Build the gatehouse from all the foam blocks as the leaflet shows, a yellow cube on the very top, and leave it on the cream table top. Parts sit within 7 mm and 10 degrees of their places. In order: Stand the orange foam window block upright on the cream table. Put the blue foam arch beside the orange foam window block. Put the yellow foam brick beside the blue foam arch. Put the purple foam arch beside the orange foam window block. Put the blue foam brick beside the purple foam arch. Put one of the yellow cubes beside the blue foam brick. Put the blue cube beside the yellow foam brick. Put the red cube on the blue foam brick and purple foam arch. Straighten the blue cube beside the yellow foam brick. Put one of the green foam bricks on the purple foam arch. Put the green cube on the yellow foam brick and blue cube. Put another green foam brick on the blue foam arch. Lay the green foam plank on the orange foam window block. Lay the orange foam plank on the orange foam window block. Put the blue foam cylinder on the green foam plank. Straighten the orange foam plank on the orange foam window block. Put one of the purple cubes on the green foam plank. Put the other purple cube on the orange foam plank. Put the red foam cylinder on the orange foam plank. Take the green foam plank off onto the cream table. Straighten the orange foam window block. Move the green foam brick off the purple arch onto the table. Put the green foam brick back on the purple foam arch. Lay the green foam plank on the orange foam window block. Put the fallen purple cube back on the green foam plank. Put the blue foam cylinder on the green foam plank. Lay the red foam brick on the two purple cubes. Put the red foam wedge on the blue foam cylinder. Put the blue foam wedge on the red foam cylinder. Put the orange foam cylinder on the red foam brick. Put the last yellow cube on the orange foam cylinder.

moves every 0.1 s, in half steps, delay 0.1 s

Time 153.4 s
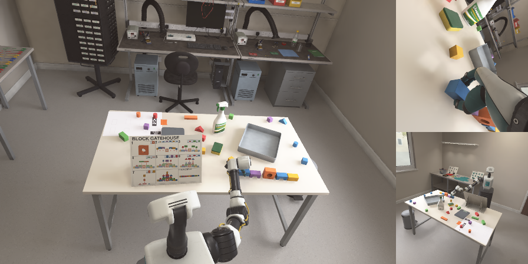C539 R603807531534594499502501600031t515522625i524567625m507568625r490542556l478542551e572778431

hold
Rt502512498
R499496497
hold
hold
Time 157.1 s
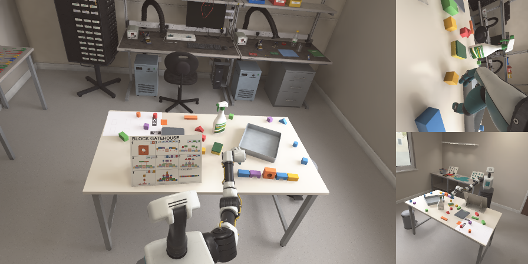C539 R590797551549582529452498588051t515514625i524580626m507580626r490540566l479539559e561768441

R472494532505474487500
R480494522504480491500
R487494510502486494500
hold
R499496497
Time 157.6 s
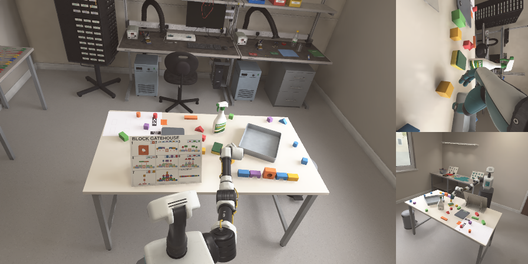C539 R585796558550577540436501577051t515514625i524580626m507580626r490540566l479539559e558763445

hold
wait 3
R498494495
hold
R499494493
hold
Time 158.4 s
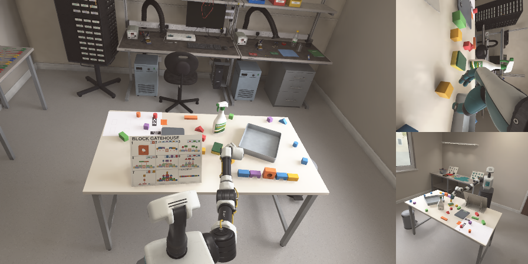C539 R585796559550577540436500577051t515514625i524580626m507580626r490540566l479539559e558763445

hold
hold
R499518502502502501500
R500540506502504501500
R500554504
R500546500501502498500
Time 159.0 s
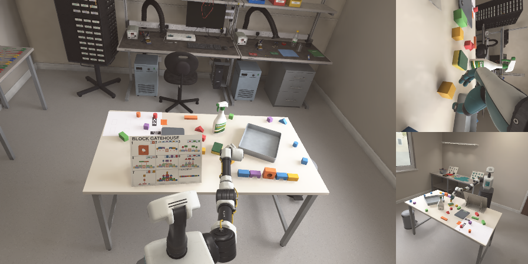C539 R586803560550577540438500578051t515514625i524580626m507580626r490540566l479539559e556760446

R499536497
R498524495
R496510494
hold
hold
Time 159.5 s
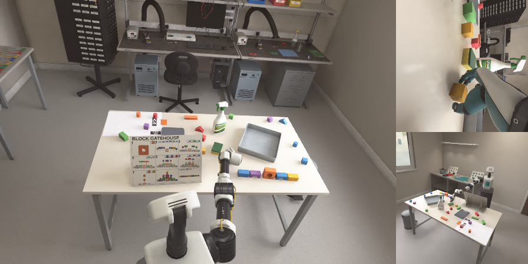C539 R586809560551576540438500579051t515514625i524580625m507580626r490540566l479539559e553753449

hold
Rt500505500i500495500m500494500
hold
R499496491t500505500m500494500
Rt500505500i501495500m500494500
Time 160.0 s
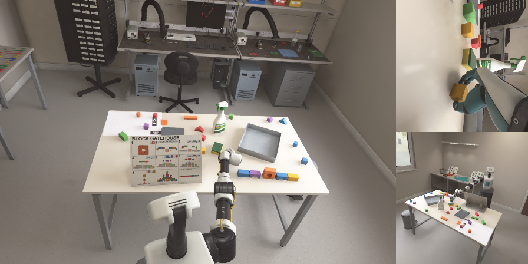C539 R586809560550576540438500579042t515518625i523576626m507574626r490540566l479539559e553753449

Rt500505500i501495500m500494500
Rt500505500i500495500m500494500
Rt500506500i500494500m500494500
Rt500501500i500494500m500499500
Rt500500499i500494500m500500499
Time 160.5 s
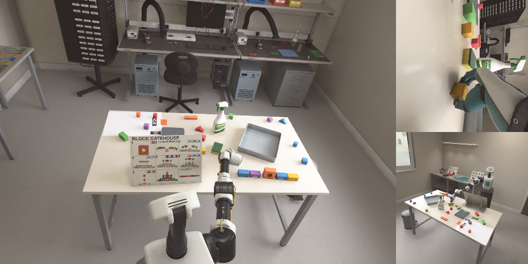C539 R586809560550576540438500578033t515522625i523569626m507570626r490540566l479539559e553753449

Rt500504499i500499500m500497499
Rt500510498i500498499m499494498r500500499
Rt501515497i500496498m499493498r500500497l500500497
Rt501516497i500494499m499492498l501500497
Ri500494499r500500497
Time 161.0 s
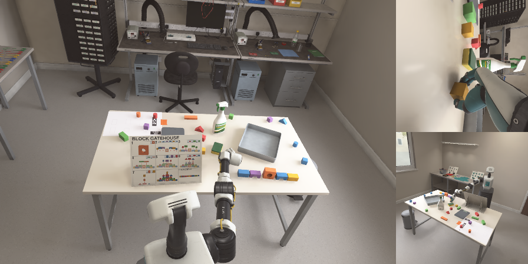C539 R586809560550576540438500579031t515524625i523569625m506569626r490540563l479539557e553753449

R499486493r500500497l501501498
R499470493m500492497l500500498
R505448489500506500500t500512498r500500497l500500498
R517428479502512501500t500510498i500495499m500493498r500500497l500500498
R542426465502524501500m500494498l500501498
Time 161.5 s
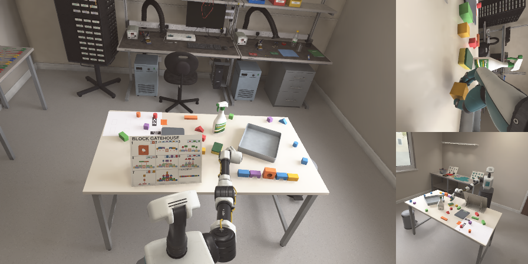C539 R588800558552577538442499581031t515523625i524569625m506569626r490540559l479540554e556762446

R570438451500534500500t500512498r500501498l500501498
R592452440500540500500t500513497i499495499m500493498l500501498
R602460436500542500500t501514497
R603462434500544500500t501515497i499494499m500492498r499501499l500501499
R601462433500544500500
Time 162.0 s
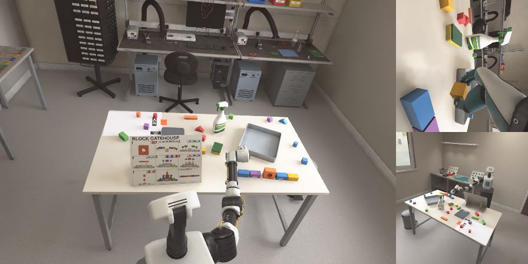C539 R611790544561577518472499596030t515523625i524569626m507569626r490541557l478541551e568770438

R598464434498542499500
R597466438498540499500t501512497i499495498m499493497r500501499
R585468446498536499500t500511498i499495499
R568474456500530500500r500501499
R543482470501520498500i500496499m500494498
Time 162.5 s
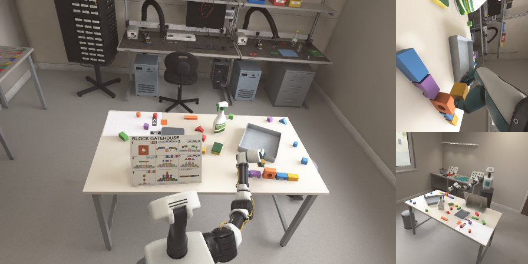C539 R630784532564577501499500600031t515523625i523569626m506569626r490542556l478542551e578768434

R520490482r500501500
hold
hold
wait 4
R498496499
hold
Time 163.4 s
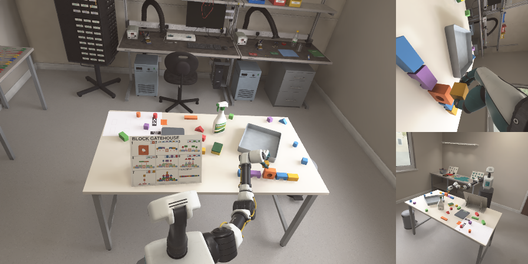C539 R633784530564577498503500600031t515523625i524569625m506569626r490543556l478542551e579768434

hold
hold
R476502496
R450508497
R420518500
R405522500
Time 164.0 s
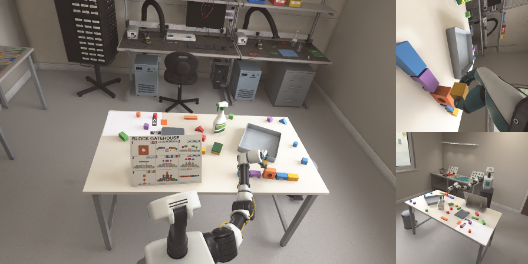C539 R627785530564577498503500600031t515523625i524569625m506569626r490543556l478542551e576771433

R393526502
R392526501499500502500
R392528501
R392528501
R400534500
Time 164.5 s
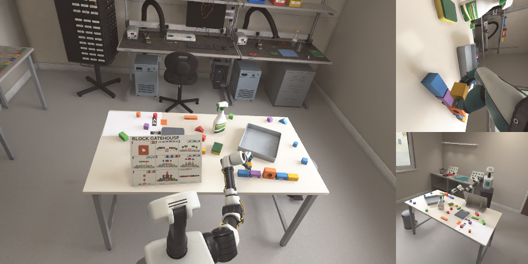C539 R602792531564577498503500600031t515523625i524569625m506569626r490543556l478542551e562780433

R416540500
R449550498
R479552498
R499546497
R501534498500498500500
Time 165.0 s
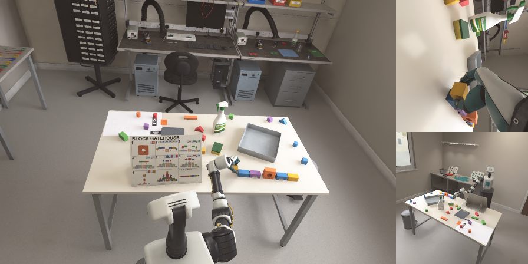C539 R588805532564577498503500600031t515523625i524569625m506569626r490543556l478542551e555785432

R499524497
R499516497
hold
hold
hold
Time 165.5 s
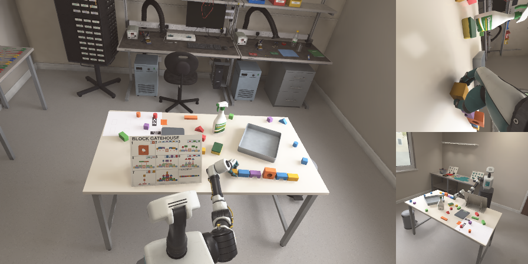C539 R588809532564577498502500600031t515523625i524569625m506569626r490543556l478542551e554786431

hold
hold
R501496498
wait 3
Rt501506499i500498500m500497500
Rt500501500i500500501m500499500
Rt500498500i500502500m500502500
R499496497t500496500i500504500m500504500
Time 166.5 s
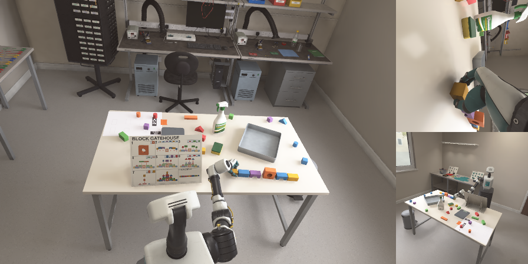C539 R589809532564577498502500600034t515521625i524570626m507570626r490543556l478542551e555786431

Rt500490499i500511499m500511499r500499502l500499501
Ri500513499r500500504l500500503
Rt500495499i500512499m500506499r500498506l500499504
Ri500503500r500499503
R499488497t500501500i500498501r500500502l501498505
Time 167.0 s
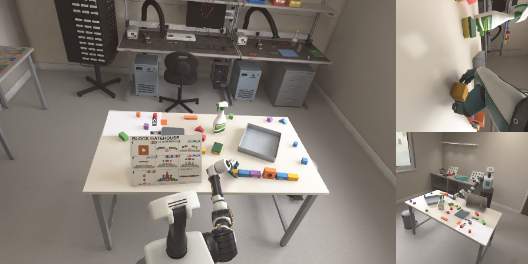C539 R589809532564577498502500600054t515513624i524584625m507580625r490541562l478541555e555786431

R499476497i500496501r500500502l501498503
R498458499l501499503
R496444500500498504500r500500502
R485434511498494510500r500500502l500500501
R470430526499488519500l500500501
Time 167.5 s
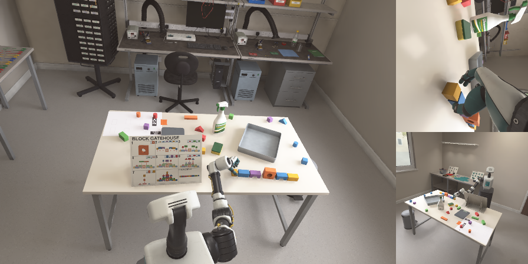C539 R587799533561579500500501600052t515513624i523580626m507580625r490541565l479539559e555783433

R459436537498484521500r500499501
R459450537498486521500r500499501
R467468528498490516500
R481482514
hold
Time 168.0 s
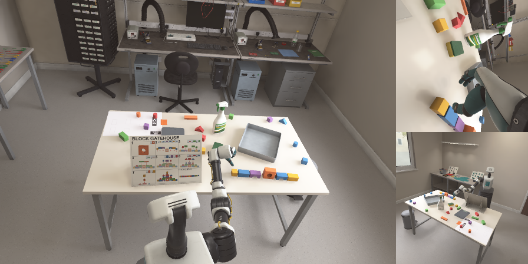C539 R579791541550587503491502600052t515513624i523580626m507580625r490540566l479539560e552773441

hold
hold
B501499499
B506495494
B512490488
B519484481
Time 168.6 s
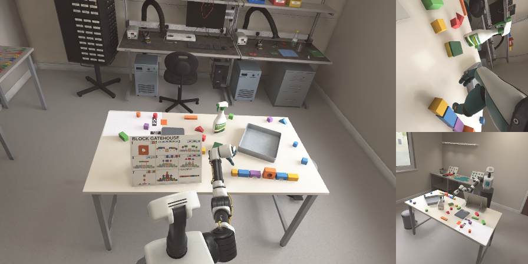C539 R585791542550587502493501600052t515513624i523580626m507580625r490540566l479539560e554773443

B524479475
B530474469
B534470464
B539465459
B542462456
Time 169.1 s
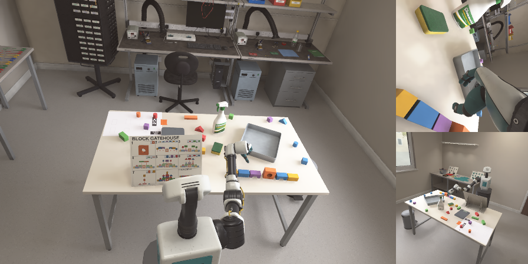C539 R619791551550587496506501600052t515513624i523580626m507580625r490540566l479539560e574773455

B544460453
B546458450
B547457450
B547457450
B546458451
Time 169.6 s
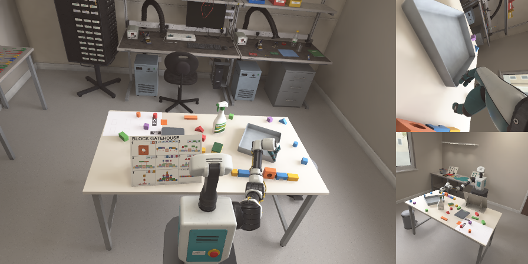C539 R669791556548587487524502597052t515513624i523580626m507580625r490540566l479539560e607773469

B543461454
B542462456
B539465459
B534470464
B529474469
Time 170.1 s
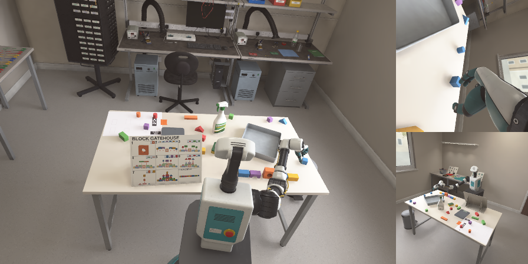C539 R707791554546587480537502593052t515513624i523580626m507580625r490540566l479539560e637773477

B523479475
B518485481
B512491488
B505496495
hold
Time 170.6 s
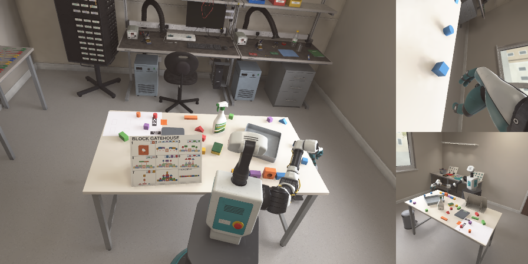C539 R724791551545587478542502591052t515513624i523580626m507580625r490540566l479539560e649773478

hold
hold
hold
hold
hold
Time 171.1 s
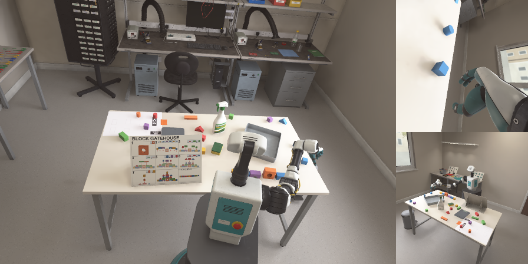C539 R723791551545587478542502591052t515513624i523580626m507580625r490540566l479539560e649773478

hold
hold
hold
R489502522503496506500
R480508545506490511500
R471512569508484517500
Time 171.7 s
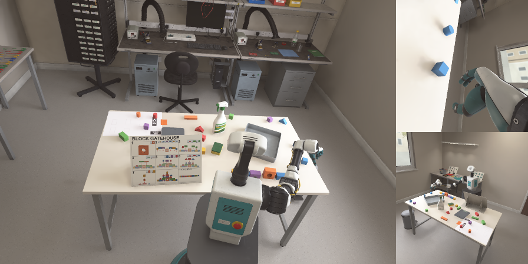C539 R722792553543588479541502591052t515513624i523580626m507580625r490540566l479539560e648771481

R472516574511484519500
R473514566510486517500
R479510551508488513500
R486502528
hold
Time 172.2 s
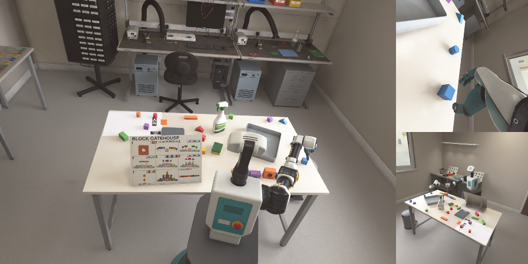C539 R717796570533594489530500595052t515513624i523580626m507580625r490540566l479539560e646758489

R496496499
hold
hold
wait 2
R495496495
hold
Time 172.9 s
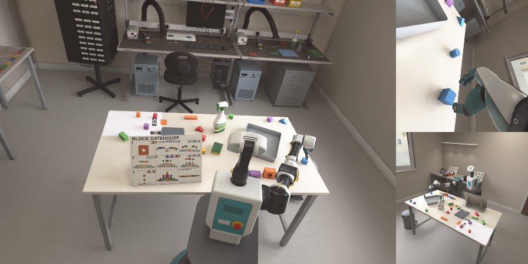C539 R716796570533594490530500596052t515513624i523580626m507580625r490540566l479539560e646759489

hold
hold
R501516490
R504538481
R504552481
R500546488
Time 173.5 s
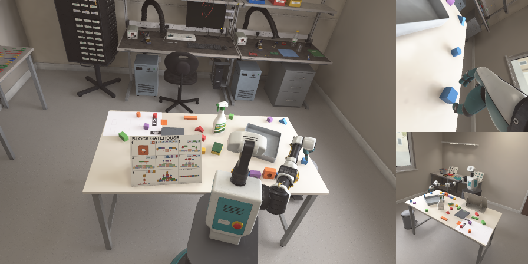C539 R717801568533594490530500596052t515513624i523580626m507580625r490540566l479539560e646763487

R497536494
R495528497
hold
hold
R497496496
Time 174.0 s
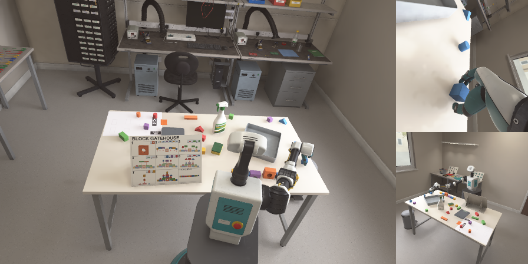C539 R717809567533594490530500596052t515513624i523580626m507580625r490540566l479539560e646764486

hold
hold
Rt500505500i500495500m500495500
hold
Rt500505500i500495500m500495500
Rt500504500i500494500m500495500
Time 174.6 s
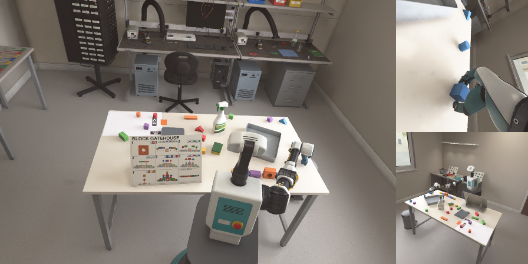C539 R717809567533594490530500596041t515518624i523574626m507575625r490540566l479539560e646764486

Rt500504500i500494500m500495500
Ri500494500m500495500
Rt500504500i500494500m500495500
Rt500504500i500494500m500495500
Rt500499500i500500499m500495500
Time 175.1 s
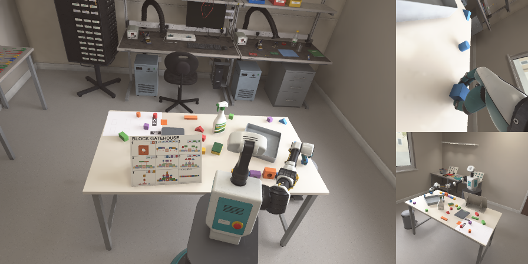C539 R717809567533594490530500596032t515520625i524567626m507568626r490540566l479539560e646764486

Rt500504499i500497499m500499499
Rt501510499i499496499m500498499r500500498l500500498
Rt501514497i499494498m499497498r500500497l501500497
R495486497
R495470497t501513497i499492498m500494498r500500497l501501497
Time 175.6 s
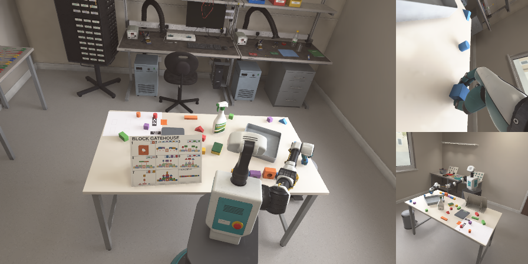C539 R717808567533594490530500596031t515522624i523567625m506568625r490540563l479539557e646764486

R495450491500498500500t501512498r500500497
R489434475500496500500l500500498
R480438456500492500500r500500497l500500498
R471456437500488500500
R464476426500484502500m499495499r500501497l500501498
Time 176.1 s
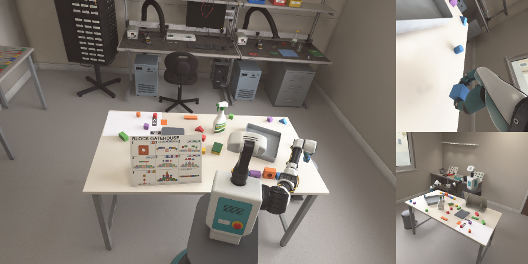C539 R713797559534594492524500597031t515521624i523567625m507567625r490540559l479540554e648772479

R460484415500482502500
R455484403500482502500
R449482396498480500500r499501499l500501498
R449482394498480500500
R453484404498480502500
